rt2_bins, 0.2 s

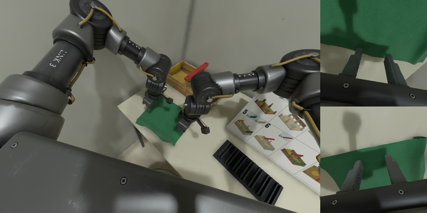R 403 -27 40, 3 9 -100, -91 42 1, 44. L 488 167 40, 8 19 -98, -92 39 0, 44. Head 15 55. Camera 120 18 594, 56 15 -82, 26 -97 0

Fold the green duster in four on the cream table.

0 128 128 127 128 128 128 153 127 129 127 128 128 128 153 128 128
